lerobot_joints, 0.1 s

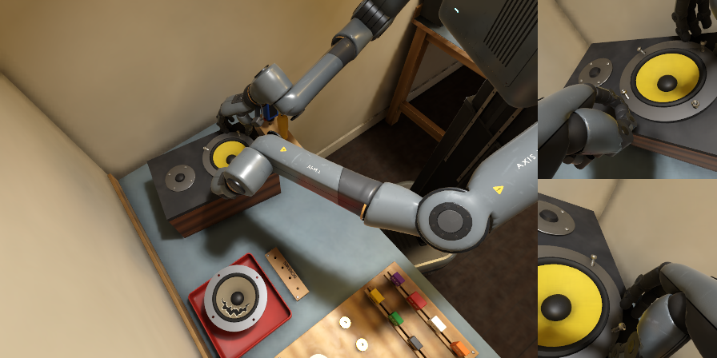R joints 15 20 -34 90 -12 -76 75, 591 -193 168, 5 1 -100, 83 -56 4, 43, tips 15 17 124, 26 77 124, 6 76 124, -15 76 121. L joints 49 24 -59 72 55 -54 19, 620 0 172, -24 -3 -97, -80 57 18, 0, tips 35 -77 95, 29 -107 121, 6 -40 64, -13 -38 59. Torso joints 861. Base. Camera 583 409 928, -5 -48 -87, -97 25 -9
{"right_j1.pos": 14.8, "right_j2.pos": 19.9, "right_j3.pos": -33.9, "right_j4.pos": 90.0, "right_j5.pos": -12.1, "right_j6.pos": -76.4, "right_j7.pos": 74.7, "right_grip.pos": 45, "right_thumb_x.pos": 15.0, "right_thumb_y.pos": 16.5, "right_thumb_z.pos": 123.8, "right_index_x.pos": 26.3, "right_index_y.pos": 76.6, "right_index_z.pos": 124.3, "right_middle_x.pos": 5.6, "right_middle_y.pos": 75.6, "right_middle_z.pos": 124.4, "right_ring_x.pos": -15.2, "right_ring_y.pos": 76.1, "right_ring_z.pos": 121.0, "left_j1.pos": 48.6, "left_j2.pos": 24.3, "left_j3.pos": -59.4, "left_j4.pos": 71.9, "left_j5.pos": 54.8, "left_j6.pos": -53.8, "left_j7.pos": 19.3, "left_grip.pos": 0, "left_thumb_x.pos": 35.4, "left_thumb_y.pos": -77.1, "left_thumb_z.pos": 94.5, "left_index_x.pos": 29.3, "left_index_y.pos": -107.4, "left_index_z.pos": 121.4, "left_middle_x.pos": 5.6, "left_middle_y.pos": -40.2, "left_middle_z.pos": 64.5, "left_ring_x.pos": -13.0, "left_ring_y.pos": -37.6, "left_ring_z.pos": 59.1, "t1.pos": 861.0, "forward.pos": 0.0, "left.pos": 0.0, "turn_left.pos": 0.0}

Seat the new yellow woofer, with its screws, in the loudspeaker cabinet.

{"right_j1.pos": 15.0, "right_j2.pos": 19.8, "right_j3.pos": -33.9, "right_j4.pos": 89.7, "right_j5.pos": -11.6, "right_j6.pos": -75.7, "right_j7.pos": 74.5, "right_grip.pos": 42, "right_thumb_x.pos": 18.0, "right_thumb_y.pos": 18.1, "right_thumb_z.pos": 122.8, "right_index_x.pos": 26.3, "right_index_y.pos": 74.7, "right_index_z.pos": 124.8, "right_middle_x.pos": 5.6, "right_middle_y.pos": 75.5, "right_middle_z.pos": 124.4, "right_ring_x.pos": -14.8, "right_ring_y.pos": 76.2, "right_ring_z.pos": 121.0, "left_j1.pos": 48.7, "left_j2.pos": 23.5, "left_j3.pos": -59.6, "left_j4.pos": 71.7, "left_j5.pos": 55.6, "left_j6.pos": -53.6, "left_j7.pos": 18.3, "left_grip.pos": 0, "left_thumb_x.pos": 35.4, "left_thumb_y.pos": -77.6, "left_thumb_z.pos": 94.2, "left_index_x.pos": 29.4, "left_index_y.pos": -110.6, "left_index_z.pos": 120.3, "left_middle_x.pos": 5.6, "left_middle_y.pos": -40.2, "left_middle_z.pos": 64.4, "left_ring_x.pos": -12.8, "left_ring_y.pos": -37.7, "left_ring_z.pos": 59.0, "t1.pos": 860.8, "forward.pos": 0.0, "left.pos": 0.0, "turn_left.pos": 0.0}
